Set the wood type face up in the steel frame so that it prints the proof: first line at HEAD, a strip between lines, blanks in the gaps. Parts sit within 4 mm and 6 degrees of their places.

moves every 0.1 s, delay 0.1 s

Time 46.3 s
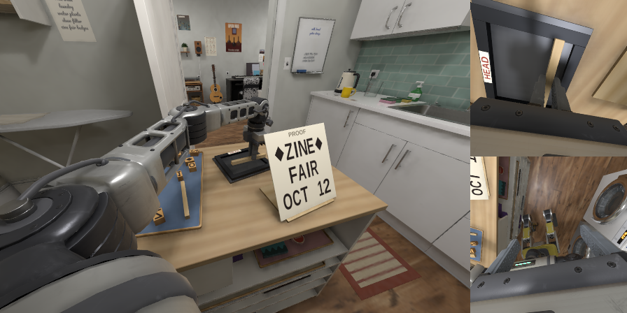C531 R575499243500600500570500429110e580473178 L519591393495600498546501411013e472534342 E545532

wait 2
L499500500
L498500500
L496500500
L496500500
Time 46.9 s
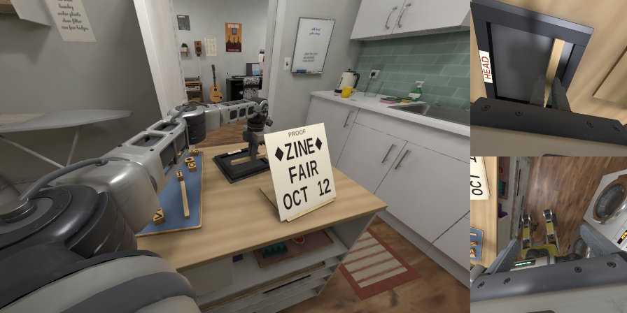C531 R575499243500600500570500429110e580473178 L518591393495600498546501411013e471534342 E545532

L496499500
hold
L499500500
hold
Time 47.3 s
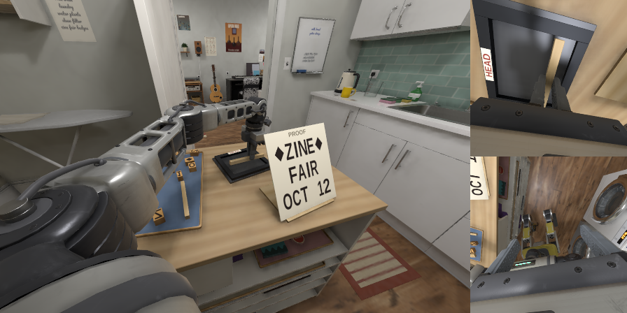C531 R575499243500600500570500429110e580473178 L517591393495600498546501411013e469534342 E545532

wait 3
L500501500
L500503500
L500505500
L500506500
L500506500
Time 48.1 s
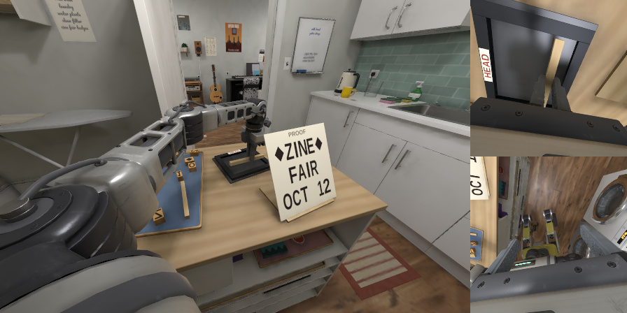C531 R575499243500600500570500429110e580473178 L517592393495600498546501411013e469535342 E545532

L500506500
L499506500
L500505500
L500504500
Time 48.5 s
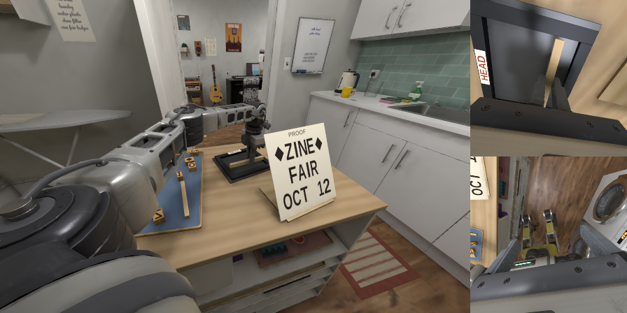C531 R575499243500600500570500429110e580473178 L517595393495600498546501411013e469536342 E545532

L500503500
L500502500
L502501501
hold
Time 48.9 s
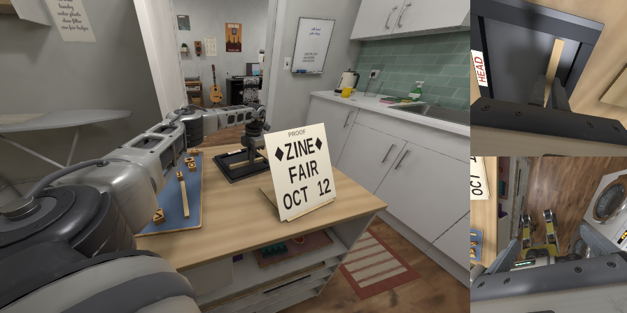C531 R575499243500600500570500429110e580473178 L517596393495600498546501411013e470537342 E545532

hold
L500501500500499499500
L500504500
L500505500500500498500
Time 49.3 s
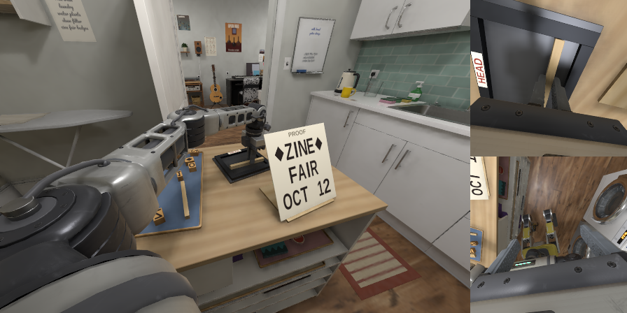C531 R575499243500600500570500429110e580473178 L517596393496600498546501411013e470537342 E545532

L499505500501501497500
L499504500502500497500
L499503500
L500502499
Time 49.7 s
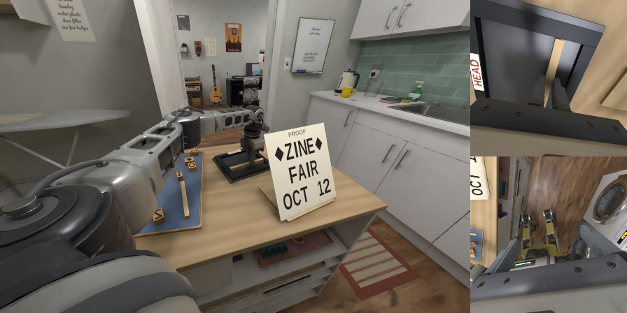C531 R575499243500600500570500429110e580473178 L517598393499600500546500411013e467538342 E545532

hold
hold
L500500500500500500532
hold
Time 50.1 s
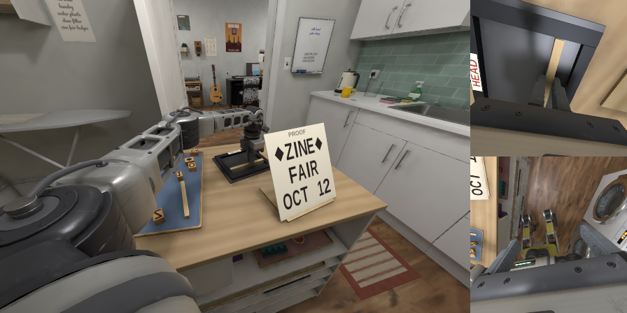C531 R575499243500600500570500429110e580473178 L517599393500600500546500411013e466538342 E545532

hold
hold
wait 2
L500496501
L498492501500499500500
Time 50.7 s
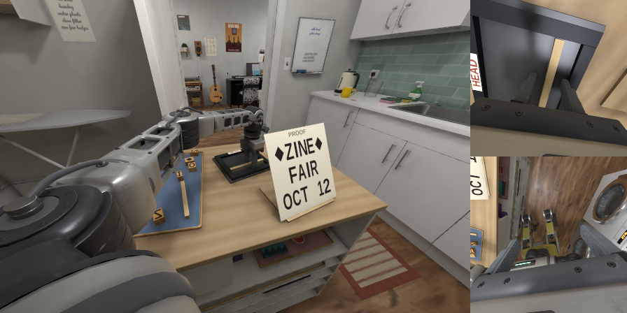C531 R575499243500600500570500429110e580473178 L517599393500600500546500411045e467538342 E545532

L493486500500496500500
L483482501500490500500
L463481504500477500500
L443484506500465500500
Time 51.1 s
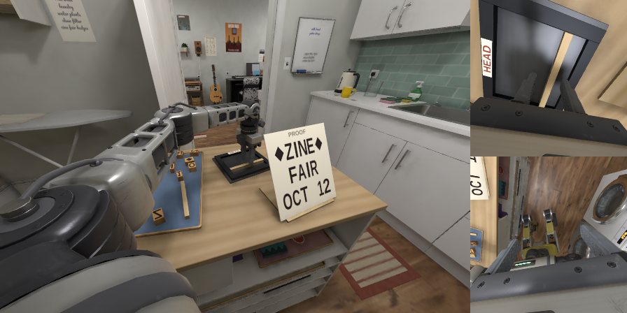C531 R575499243500600500570500429110e580473178 L512592394500600500556500417045e463536342 E545532

L431491506500457500500
L427497507499454500500
L426502507499454500500
L426505507500454500500
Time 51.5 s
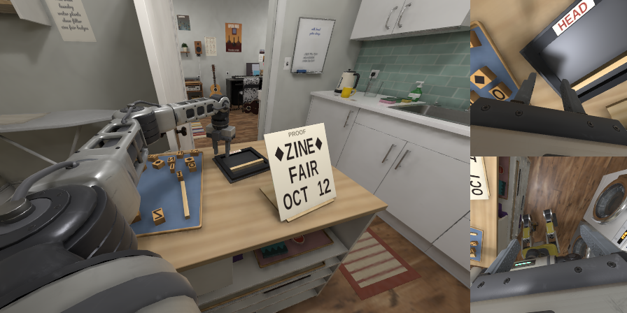C531 R575499243500600500570500429110e580473178 L482589397500600500595500468045e442534339 E545532

L429506506500456500500
L435505506500460500500
L455504504500472501500
L475503502500484501500
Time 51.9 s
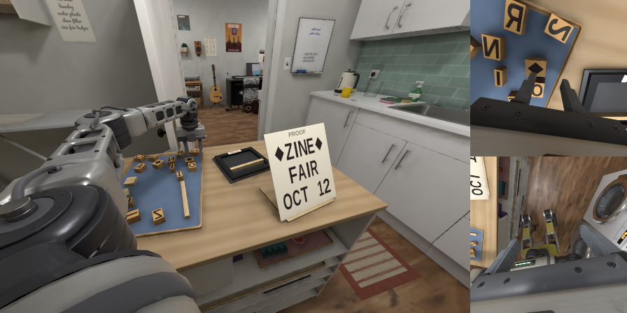C531 R575499243500600500570500429110e580473178 L453591399500600500596500530045e427535333 E545532

L491502501500493500500
hold
L500500500
hold
L500500500500501501507
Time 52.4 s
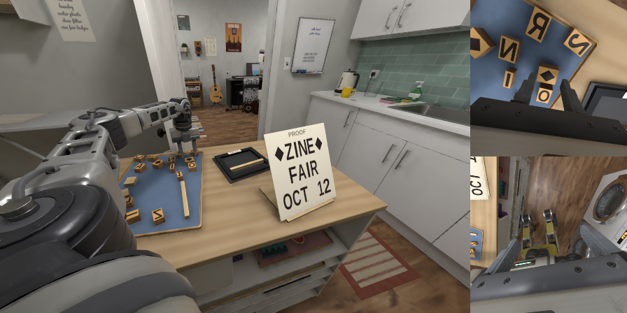C531 R575499243500600500570500429110e580473178 L449592400500600500592500539045e424536332 E545532

L500503500
L499507499500500500500
L498511499
L498512499
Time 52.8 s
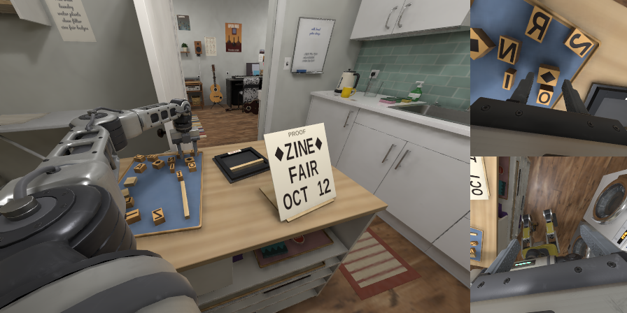C531 R575499243500600500570500429110e580473178 L448594399500600500592500538052e424536332 E545532

L500510500
L500506500
L500503500
L500501500
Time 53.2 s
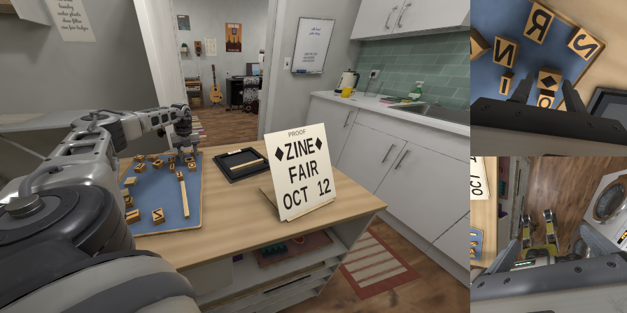C531 R575499243500600500570500429110e580473178 L448598399500600500592500538052e424537332 E545532

hold
hold
L500500500500500500481
hold
hold
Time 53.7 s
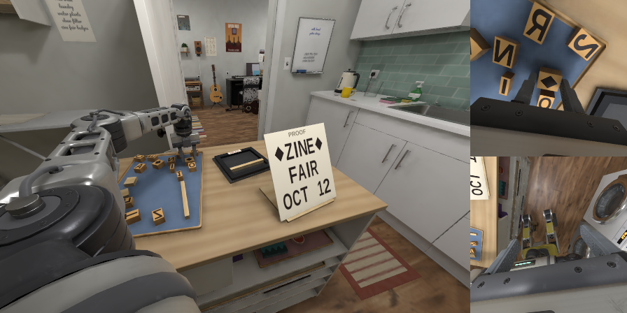C531 R575499243500600500570500429110e580473178 L448598399500600500592500538039e424537332 E545532

hold
hold
L500500500500500500494
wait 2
L500495500
L500490500
L501484500500501500500
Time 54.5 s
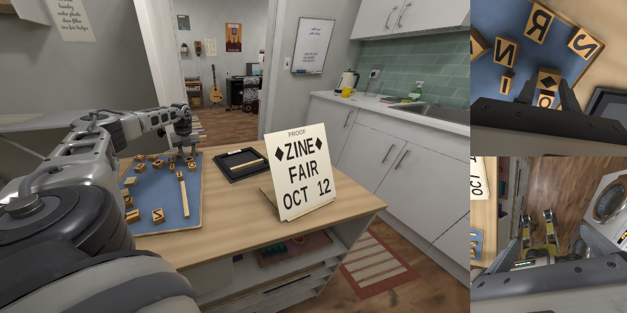C531 R575499243500600500570500429110e580473178 L448596399500600500592500538039e424537332 E545532

L504481499500504500500
L517480497500515500500
L532483494500527500500
L546490492500539500500e514494508
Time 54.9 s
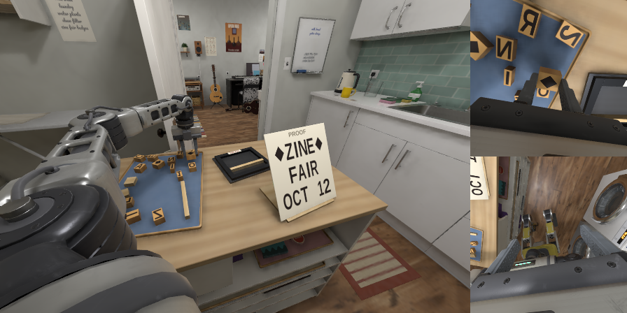C531 R575499243500600500570500429110e580473178 L453588398500600500597500523039e424535332 E545532

L554496490500547500500e519495509
L557501489500550500500e523497511
L557504489499551500500
L556504490499550500500
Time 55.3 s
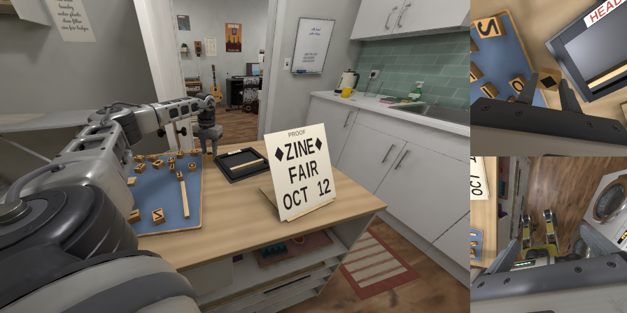C531 R575499243500600500570500429110e580473178 L476587394499600500589500455039e432534336 E545532

L552505491500545500500
L537504493500532499500
L521503496500519499500
L508501499500508499500
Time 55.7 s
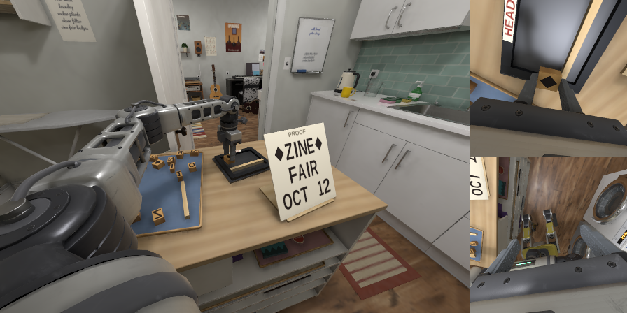C531 R575499243500600500570500429110e580473178 L495589390499600500550500414039e444534340 E545532

hold
L500500500500500500500
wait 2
L500501500
L500503500
L500504500
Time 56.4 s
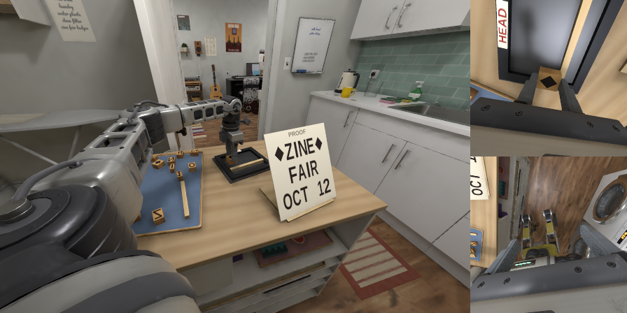C531 R575499243500600500570500429110e580473178 L497589390500600500546500411039e445534340 E545532

L500505500
L500506500
L500506500
L500505500
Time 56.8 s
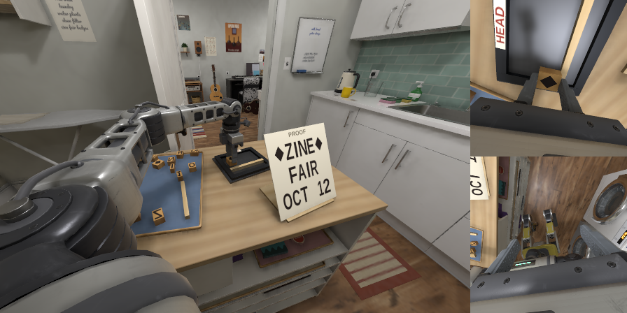C531 R575499243500600500570500429110e580473178 L497592390500600500546500411039e445535340 E545532

L500505500
L499506500
L499506499
L498505499
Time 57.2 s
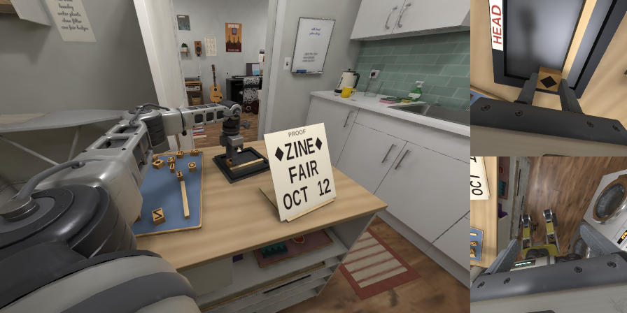C531 R575499243500600500570500429110e580473178 L497594390500600500546500411039e445536340 E545532

L498505499
L499504500
L500503500
L500502500
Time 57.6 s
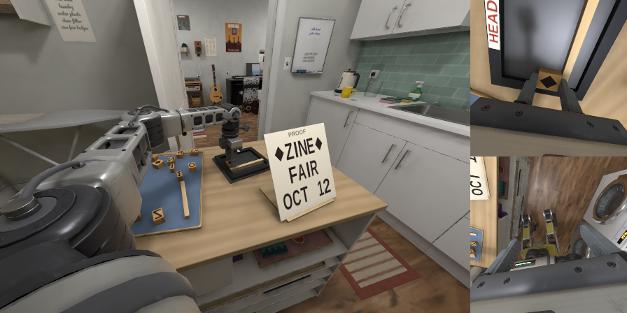C531 R575499243500600500570500429110e580473178 L496596390500600500546500411039e444536340 E545532

hold
hold
L500501500500500500510
L500501500500500500506
hold
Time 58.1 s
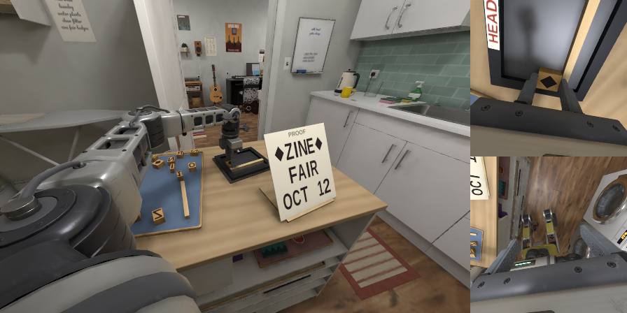C531 R575499243500600500570500429110e580473178 L496596390500600500546500411047e444537340 E545532

hold
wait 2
L500496500
L499493500
L497489500
